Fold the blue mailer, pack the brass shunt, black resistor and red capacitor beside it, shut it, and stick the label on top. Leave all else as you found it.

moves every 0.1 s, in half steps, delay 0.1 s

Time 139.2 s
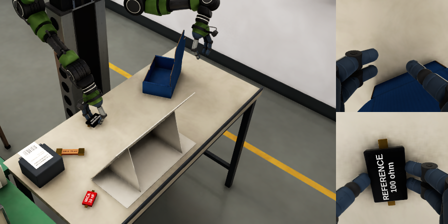C544 R429802544496600496414498552041t500465645i512524646m488524646e362704607 L547755607515598486432500427035t500526646i512475647m488475647e470719653

R494498502i500489497m500488497
R494486502
R496470501t500517497
R500448500
R498440501
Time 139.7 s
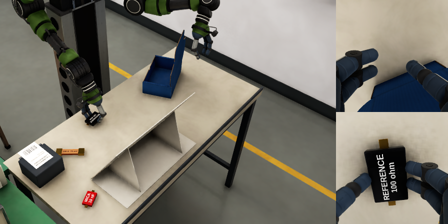C544 R428798545495600497414497551041t500466645i512524646m488524646e361702608 L547755607515598486432500427035t500526646i512475647m488475647e470719653

R500452500
hold
hold
hold
hold
R515466503503490497500
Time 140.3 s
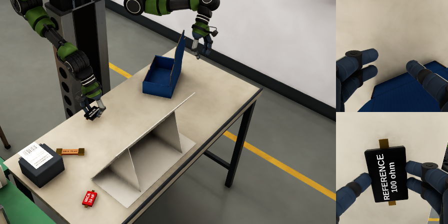C544 R429792545494600497414497551041t500466645i512524646m488524646e359701610 L547755607515598486432500427035t500526646i512475647m488475647e470719653

R534434505506478495500
R550418509511466491500
R557426511512460490500
R562438510514458488500
R563448512514458488500
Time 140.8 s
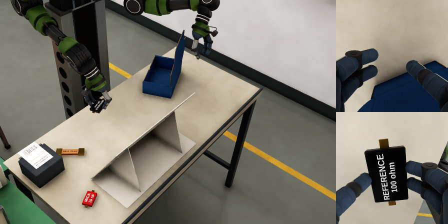C544 R437779546499600502406498533041t500466645i512524646m488525646e361703608 L547755607515598486432500427035t500526646i512475647m488475647e470719653

R564454510514458488500
R566456515511458488500
R565462520507458486500
R566468528503460485500
R566476533497460481500
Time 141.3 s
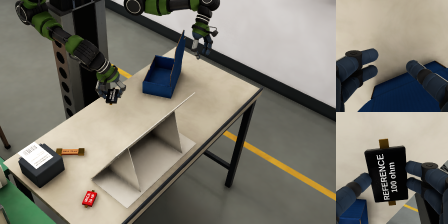C544 R452769550506599511400506501041t500466645i512524646m488525646e366708599 L547755607515598486432500427035t500526646i512475647m488475647e470719653

R566482540493462480500
R563490546489464478500
R562494550486466475500
R559500553483468475500
R558504555482470473500
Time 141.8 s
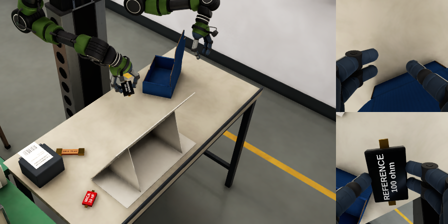C544 R467766559519598507406520472041t500466645i512524646m488525646e363710589 L547755607515598486432500427035t500526646i512475647m488475647e470719653

R555510558479472473500
R554514559478472471500
R551516559475474471500
R549518560475476471500
R548520565475474471500i500487496m500487496
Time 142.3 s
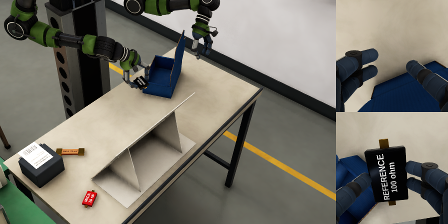C544 R480769571538592496420531449041t500466645i512524646m488525646e360710576 L547755607515598486432500427035t500526646i512475647m488475647e470719653

R549522569475472474500
R551522575475470477500
R555522582476468481500
R553520589478464490500
R551518596480462499500
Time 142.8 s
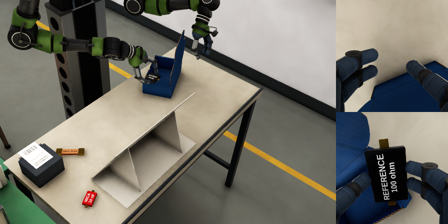C544 R492774587555583490440531427041t500466645i512524646m488524646e370714565 L547755607515598486432500427035t500526646i512475647m488475647e470719653

R544514594484464512500
R535510589488468523500
R524506580493472532500
R513502570497474537500
R508504562499476538500
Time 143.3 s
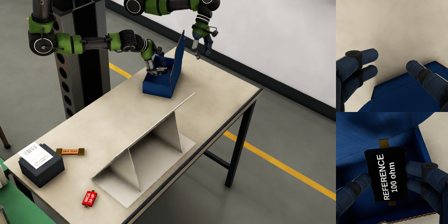C544 R501777607546588494458516411041t500466645i512524646m488524646e388718567 L547755607515598486432500427035t500526646i512475647m488475647e470719653

R507510557497478539500 L497498500
R507520554497480539500
R506530553497480537500
R505540543499482530500
R505546533498486523500
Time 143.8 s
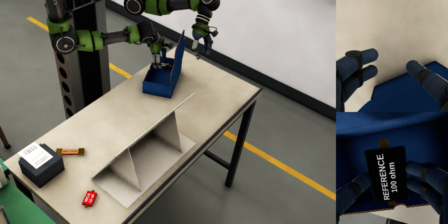C544 R502782619520598497470504405041t500466645i512524646m488524646e407719574 L547755607515598486432500427035t500526646i512475647m488475647e470719653

R501552523499490517500
R502556517499492511500
R499562511501494507500
R501562507
R500554503
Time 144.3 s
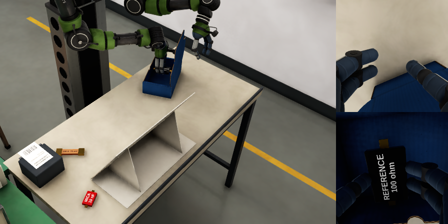C544 R503794624509600498477500403041t500466645i512524646m488524646e416717578 L547755607515598486432500427035t500526646i512475647m488475647e470719653

R500540500500500500500
R497524500
hold
hold
hold
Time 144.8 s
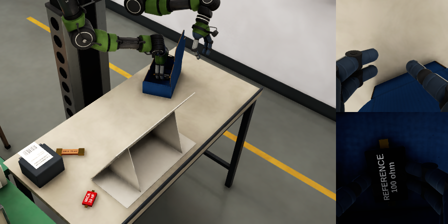C544 R503801624508600498477500403041t500466645i512524646m488524646e418717579 L547755607515598486432500427035t500526646i512475647m488475647e470719653

Rt500512498i500490498m500490498
Rt500504499i500497499m500497499
Rt500499500i500501500m500501500
Rt500498500i500502500m500502500
Rt500497500i500503500m500503500
Rt500497500i500504500m500505500
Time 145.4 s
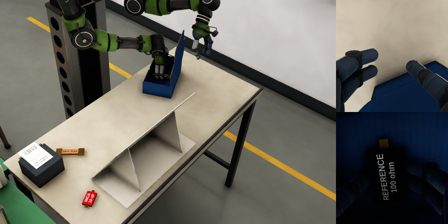C544 R503801624508600498477500403046t500463645i512526647m488526646e418717579 L547755607515598486432500427035t500526646i512475647m488475647e470719653

Rt500495500i500510500m500512500
Rt500497500m500513500
Rt500501500m500512500
Rm500509501
R497496500t500503501
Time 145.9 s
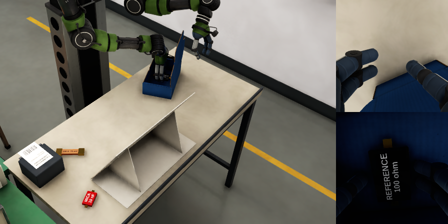C544 R503801624508600498477500403059t500461645i512536647m488539646e418717579 L547755607515598486432500427035t500526646i512475647m488475647e470719653

R497486500m500501501
R497470500t500503500i500498500m500497500
R496440495t500499500i500501500m500495500
R492418491t500499500
R489418491
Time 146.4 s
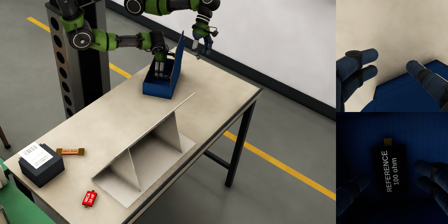C544 R503793623509600498477500403057t500463646i512536646m488538647e415718577 L547755607515598486432500427035t500526646i512475647m488475647e470719653

R489434491
R487448488498502501500
R483452480498506501500
R478452469500508503500
R471454454500510503500
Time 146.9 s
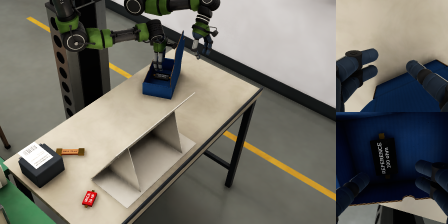C544 R500780619508600498474500403057t500462646i512537646m488537647e410718575 L547755607515598486432500427035t500526646i512475647m488475647e470719653

R459458435500514503500
R449464417500516503500
R442472402498520504500
R439480392498522504500
R437488388498524504500
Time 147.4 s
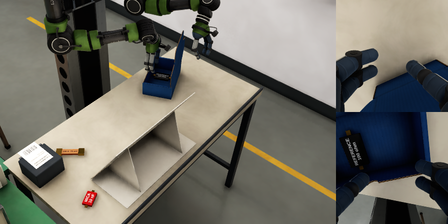C544 R490772601505600497462499407057t500462646i512537646m488537647e395719570 L547755607515598486432500427035t500526646i512475647m488475647e470719653

R439494386500524506500
R440498385500524506500
R441502382500524506500
R441504382501526504500
R441506382501526504500
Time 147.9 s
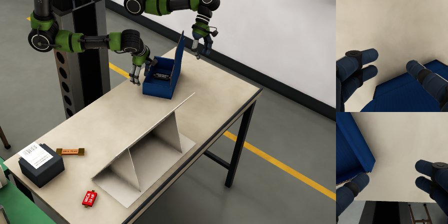C544 R476772575501600498445499416057t500462646i512537646m488537647e381717574 L547755606515598486432500427035t500526646i512475647m488475647e470719653

R442508384500526503500
R443508382501526504500
R445508381501526504500
R444510380503526503500
R444512380503526503500
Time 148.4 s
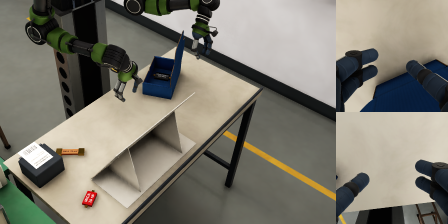C544 R464774549498600501430499429057t500462646i512537646m488537647e381716584 L547755607515598486432500427035t500526646i512475647m488475647e470719653

R444512380503526503500
R444512380501526504500
R444510380501526504500
R444512380503526503500
R445512378503526503500
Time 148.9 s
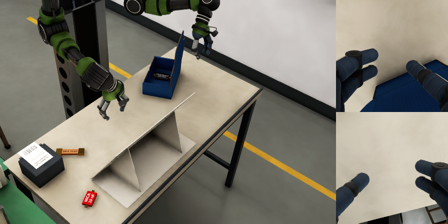C544 R452776523497600504417500444057t500462646i512537646m488537647e392718583 L547755606515598486432500427035t500526646i512475647m488475647e470719653

R445514378503528503500
R445514378504528505500
R445514378504528505500
R447512377503526503500
R447512380503526503500
